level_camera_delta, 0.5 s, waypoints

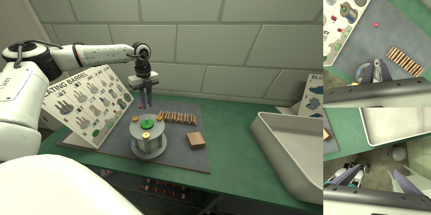R 462 201 -7, 0 100 0, 85 0 -53, 128. L -78 343 459, 0 100 1, 84 -1 54, 21. Head 32 38. Camera 490, 0 62 79, 100 0 0

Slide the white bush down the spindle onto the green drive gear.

R500500500500500500500 L511442401499500501494
